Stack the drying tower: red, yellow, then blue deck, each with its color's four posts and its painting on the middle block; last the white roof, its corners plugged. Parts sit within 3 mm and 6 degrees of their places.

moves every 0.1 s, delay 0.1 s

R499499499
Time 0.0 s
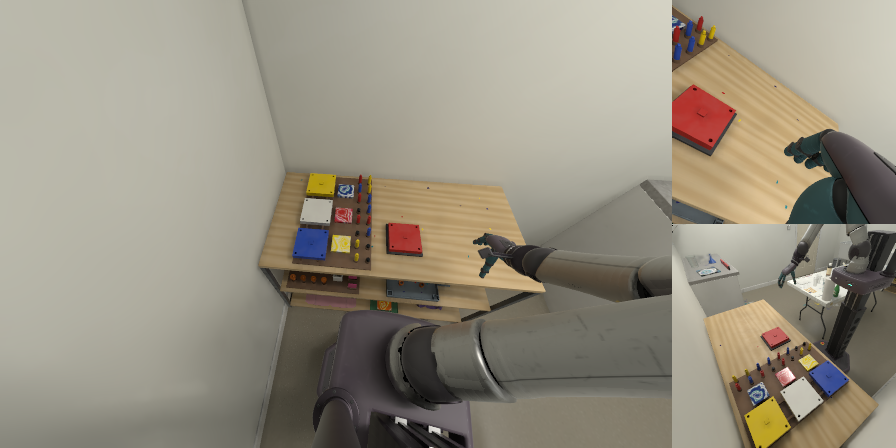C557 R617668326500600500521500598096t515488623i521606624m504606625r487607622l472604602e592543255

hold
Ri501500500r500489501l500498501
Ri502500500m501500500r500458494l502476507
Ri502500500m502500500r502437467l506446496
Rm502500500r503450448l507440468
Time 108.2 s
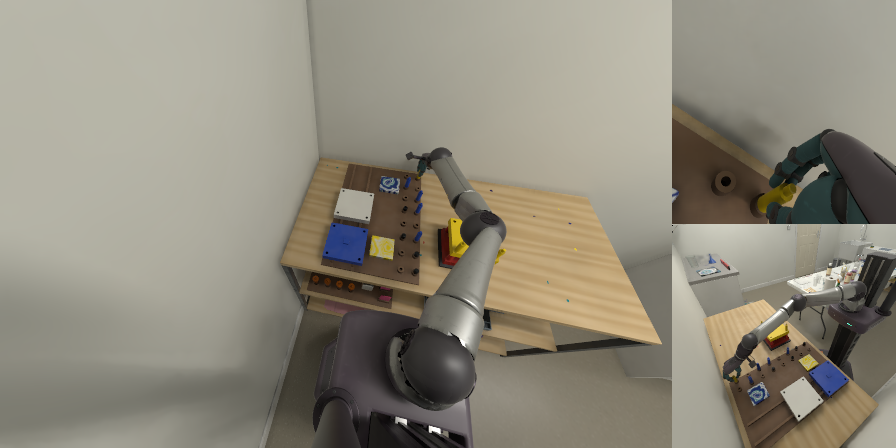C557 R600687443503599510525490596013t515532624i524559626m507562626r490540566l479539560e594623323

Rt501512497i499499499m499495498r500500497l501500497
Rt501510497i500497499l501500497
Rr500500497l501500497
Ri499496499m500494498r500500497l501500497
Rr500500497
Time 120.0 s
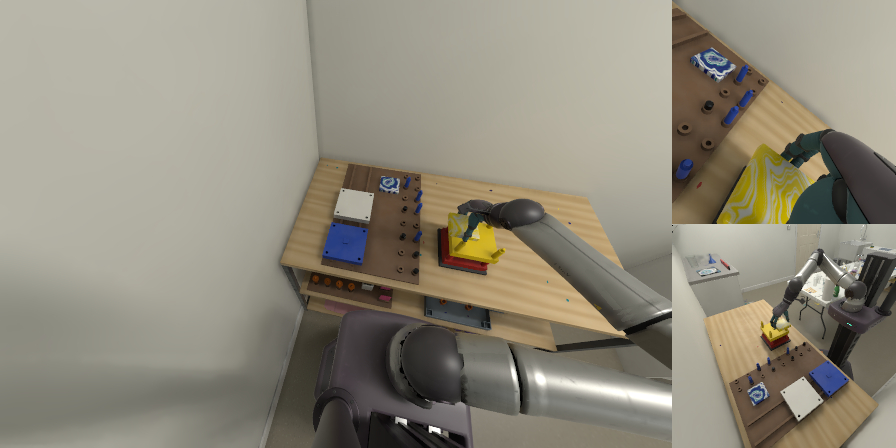C557 R608654349500600500522500597085t514494625i524594625m507595626r490541559l479541553e625587236

R537532498
R520539499
R508536500
R502523500
R499511499
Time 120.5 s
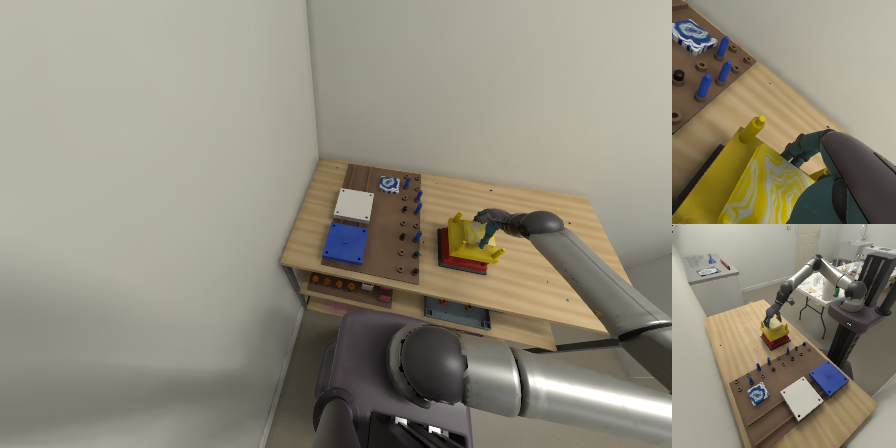C557 R623666348499600500522500597085t514494625i524594625m507595626r490541559l479541553e627596234

hold
hold
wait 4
R498500500
hold
hold
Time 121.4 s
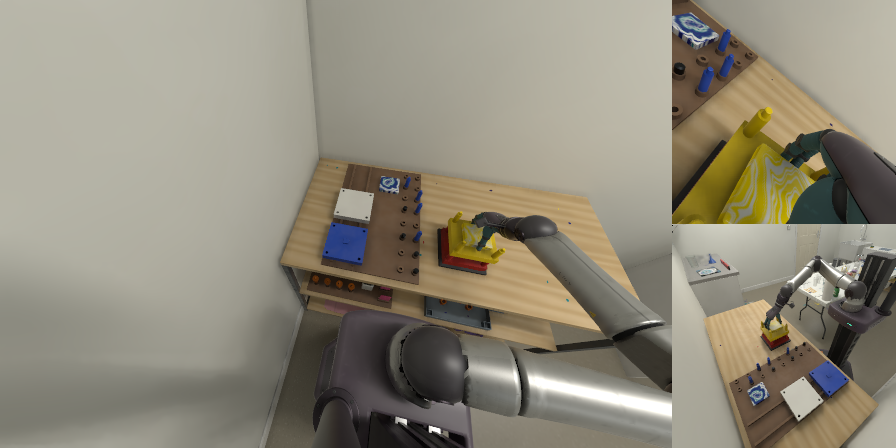C557 R623669348500600500522500597085t514494625i524594625m507595626r490541559l479541553e627598234

R499499500
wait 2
R499499500
R499500501
R499504501e501505502
R499508501e502508502
R499507500
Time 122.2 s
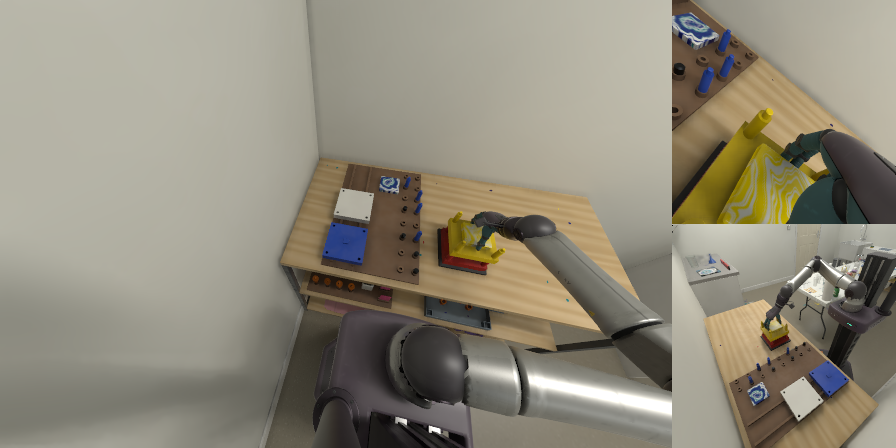C557 R623669349500600500522500597085t514494625i524594625m507595626r490541559l479541553e628598235

Rt501503501m499498500r500501500
Rt500501500i500499500m500499500r500501500
R499500499t500499500i500501500m500501500r500499500
Rt500498499i500504500m500504500r500499500
Rt500497499i500505500m500506500
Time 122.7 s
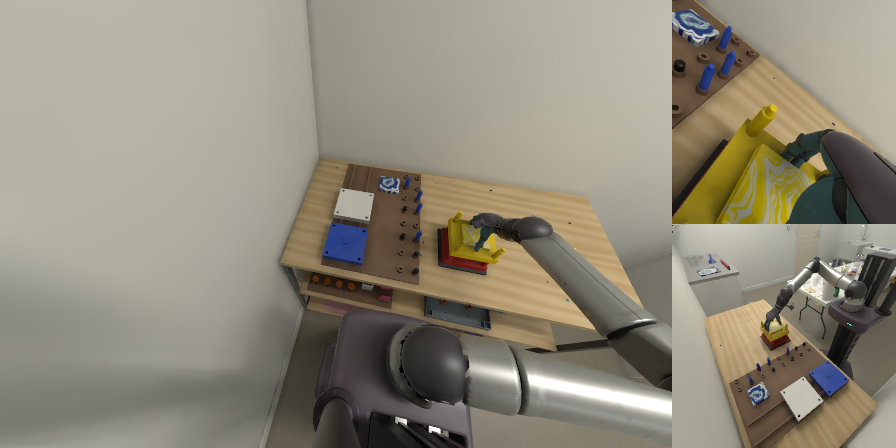C557 R623671349500600500522500597087t515493625i524594625m506595626r490541559l479541553e628600235

Rt500497499
Rt500499500i500506500m500505500r500500502l500500502
Rr500500504l500500503
Ri500502500r500500504
Rr500500504
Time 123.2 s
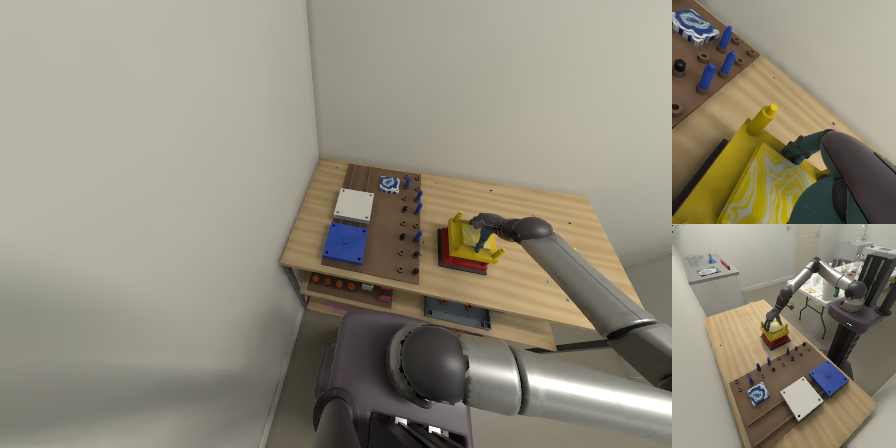C557 R623671349500600500522500597096t515490624i524604625m506603626r490540561l478541555e628600235

R499498500r500500502l500500502
R499492500r500500502
R499484500
R499473499r500500501l500499501
R499467499
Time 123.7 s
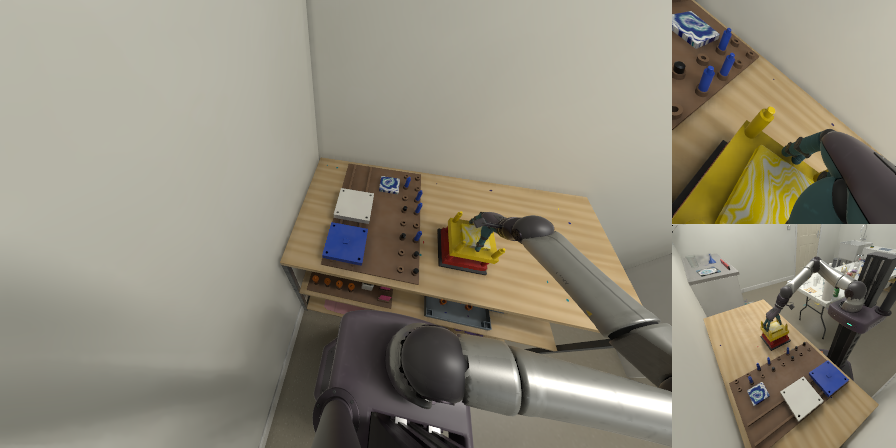C557 R623669349500600500522500597096t515491624i524603625m506603626r490540565l478541558e628599235

R499465499
R499470499l501499501e496488497
R499480500e498494498
R499490500e500500499
hold
